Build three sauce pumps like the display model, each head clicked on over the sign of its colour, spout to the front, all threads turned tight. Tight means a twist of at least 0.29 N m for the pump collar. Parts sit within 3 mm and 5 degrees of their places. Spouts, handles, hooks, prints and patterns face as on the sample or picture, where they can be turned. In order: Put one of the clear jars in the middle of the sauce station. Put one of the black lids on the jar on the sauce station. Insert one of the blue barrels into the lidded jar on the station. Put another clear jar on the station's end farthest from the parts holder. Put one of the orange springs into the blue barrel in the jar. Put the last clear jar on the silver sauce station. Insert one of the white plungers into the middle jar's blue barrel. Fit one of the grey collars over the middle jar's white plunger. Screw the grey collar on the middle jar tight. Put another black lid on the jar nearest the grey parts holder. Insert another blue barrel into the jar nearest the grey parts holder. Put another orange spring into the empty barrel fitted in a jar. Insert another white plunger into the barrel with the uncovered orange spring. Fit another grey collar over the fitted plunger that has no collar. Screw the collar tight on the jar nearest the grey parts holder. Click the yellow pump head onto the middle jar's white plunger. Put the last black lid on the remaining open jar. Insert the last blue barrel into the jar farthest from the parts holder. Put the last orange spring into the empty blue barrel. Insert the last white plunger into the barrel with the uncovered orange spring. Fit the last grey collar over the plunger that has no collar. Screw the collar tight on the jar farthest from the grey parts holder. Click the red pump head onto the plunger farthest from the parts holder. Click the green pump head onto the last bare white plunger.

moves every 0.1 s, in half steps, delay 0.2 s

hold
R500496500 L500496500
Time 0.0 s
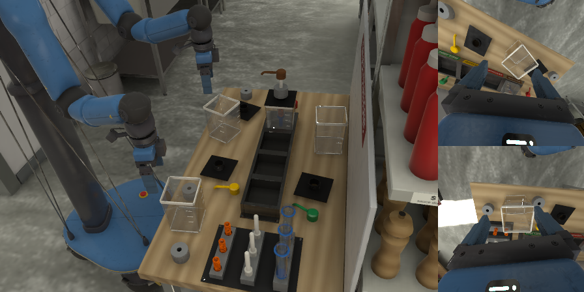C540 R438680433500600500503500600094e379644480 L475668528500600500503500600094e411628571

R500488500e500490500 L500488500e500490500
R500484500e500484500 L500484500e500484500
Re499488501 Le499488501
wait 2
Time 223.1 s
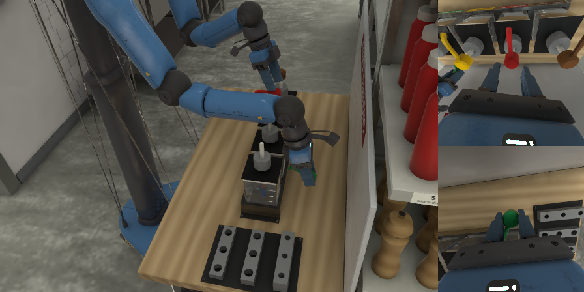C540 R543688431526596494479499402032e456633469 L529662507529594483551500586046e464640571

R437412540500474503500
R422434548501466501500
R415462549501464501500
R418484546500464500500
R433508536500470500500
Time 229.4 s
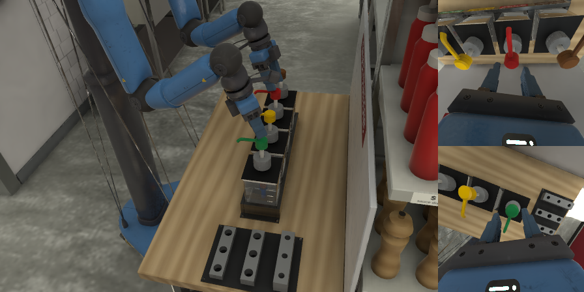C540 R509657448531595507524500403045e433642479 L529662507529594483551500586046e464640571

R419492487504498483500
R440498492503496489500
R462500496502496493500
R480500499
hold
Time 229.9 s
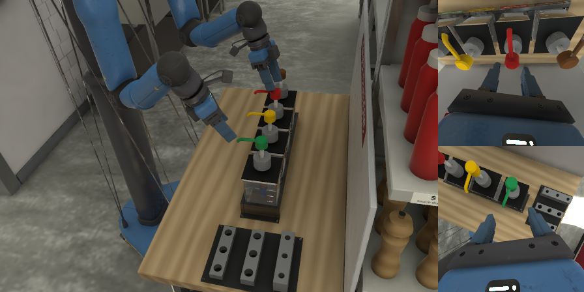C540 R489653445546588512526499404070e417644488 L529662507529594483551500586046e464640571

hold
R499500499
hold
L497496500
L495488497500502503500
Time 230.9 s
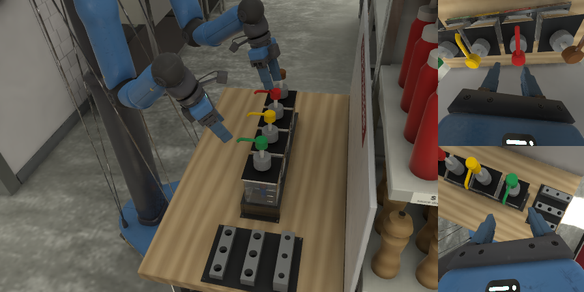C540 R488653445546588512527499404070e416644489 L527658502523596484556500583046e467638567

R500500500 L476502417512522513500
L480512432511518512500
L486522454505512509500
L492526473503506506500
L496522490
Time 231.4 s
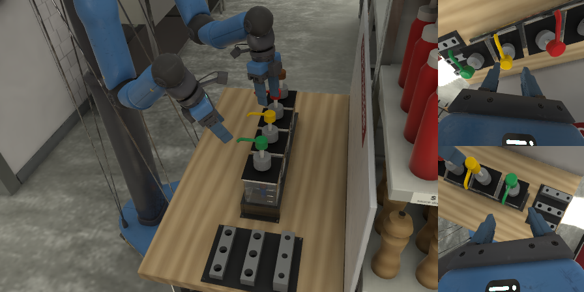C540 R488654445546588512527499404070e416644489 L521658480508599493571499571046e475627549

L500516500
hold
hold
hold
L501508499500502500500
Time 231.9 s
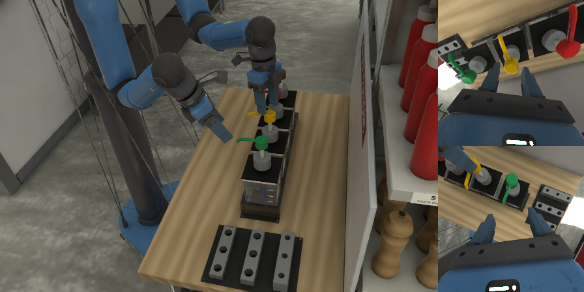C540 R488654445546588512527499404070e416644489 L520662478506600493572500570046e475626547

L506518497
L504530499501502499500
L501536499
L500530500
L499518501
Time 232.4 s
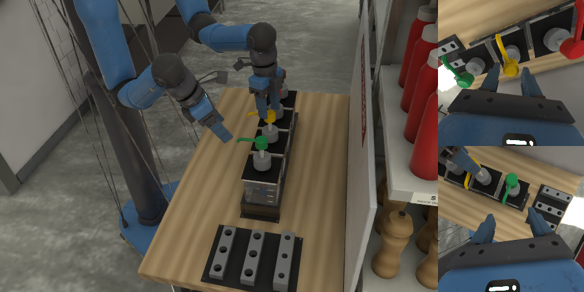C540 R488654445546588512527499404070e416644489 L521668478506600494573499569046e475626547

L499508501
hold
hold
L500500500500500500474
hold
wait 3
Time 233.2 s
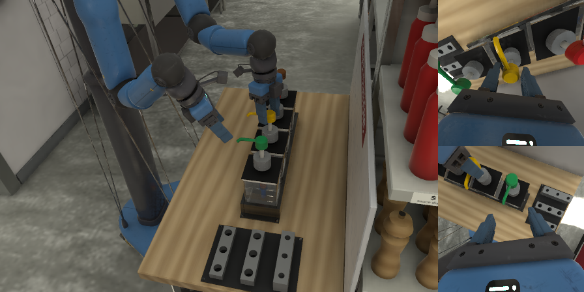C540 R488654445546588512527499404070e416644489 L521671478507600494573499569046e474627547

hold
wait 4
L497500500
L494500500
hold
hold
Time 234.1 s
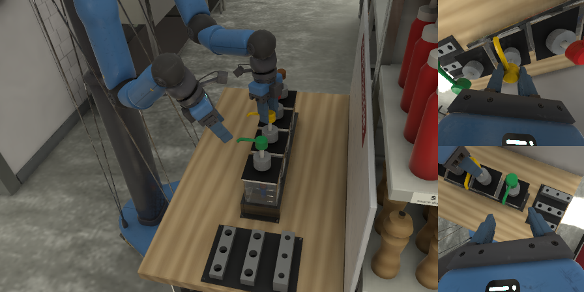C540 R488654445546588512527499404070e416644489 L521671478507600494573499569032e474627548

hold
hold
hold
L496500501
L491500502
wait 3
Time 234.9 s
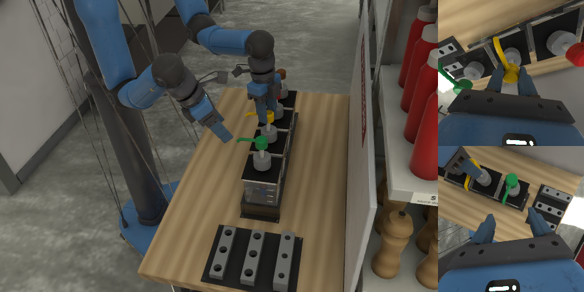C540 R488654445546588512527499404070e416644489 L520671478507600494573499569032e473627548

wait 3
L501500501
L504500502
hold
L503500500
L503500500500500500500
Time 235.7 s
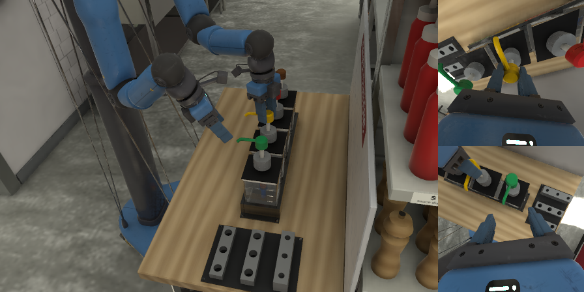C540 R488654445546588512527499404070e416644489 L520671478506600494573500569032e474627548

hold
hold
L500500500
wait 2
L503500500
hold
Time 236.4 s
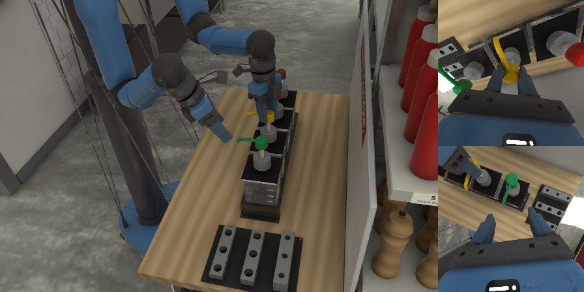C540 R488654445546588512527499404070e416644489 L520671478506600494573500569032e474627548

L503500500
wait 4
L501498499500500500514
hold
hold
hold
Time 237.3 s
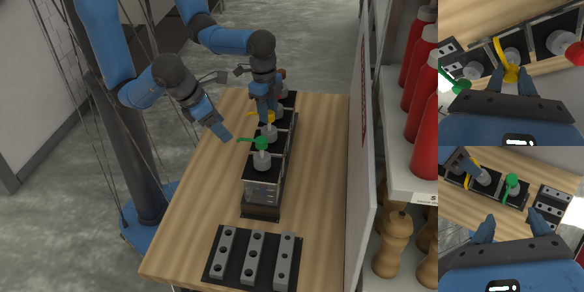C540 R488654445546588512527499404070e416644489 L521671478506600494573500569032e475627547

hold
hold
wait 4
L499494501
L499484501
L500468500
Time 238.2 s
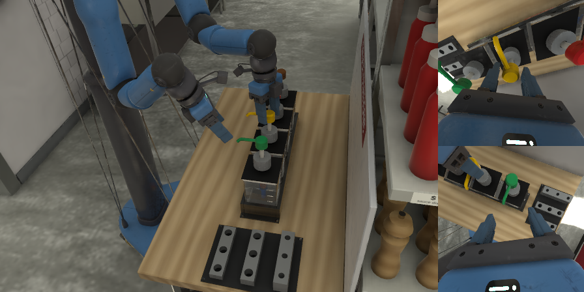C540 R488654445546588512527499404070e416644489 L521671478506600494573500569046e475627547

L500452500
L490446504497500497524
L471448510495500494500
L452456519491502492500
L436466525488504489500
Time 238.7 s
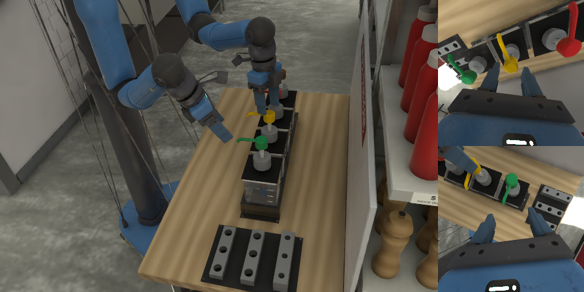C540 R488654445546588512527499404070e416644489 L520661478507599493573500569046e475626547

L432480526487502488500
L442492522488502489500
L459500518492502494500
L477502510496500496500
L487502504
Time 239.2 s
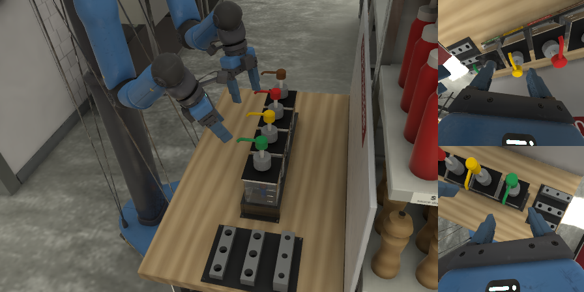C540 R488653445546588512527499404070e416644489 L503653484517597481574500567070e462636559

hold
L500500500500500500500
hold
hold
hold
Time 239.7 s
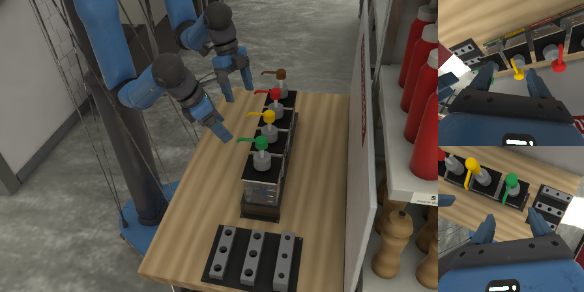C540 R488654445546588512527499404070e416644489 L501654485519596480574500567070e460637560

hold
hold
hold
hold
hold
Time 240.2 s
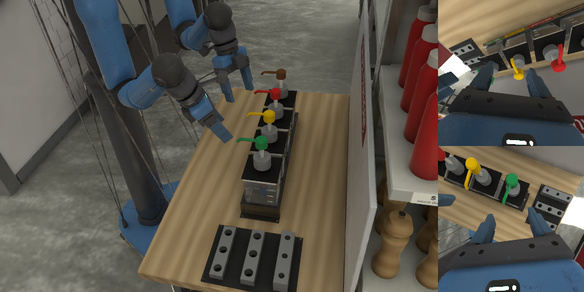C540 R488654445546588512527499404070e416644489 L501654485519596480574500567070e460637560

hold
hold
hold
hold
hold
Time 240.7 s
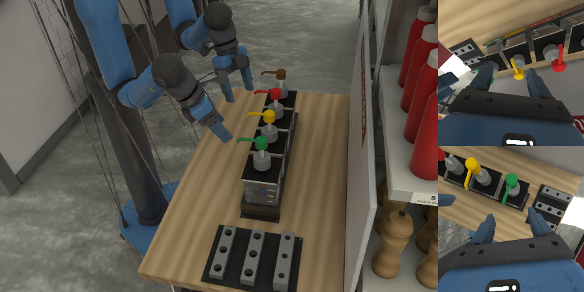C540 R488654445546588512527499404070e416644489 L501654485519596480574500567070e461637560

done
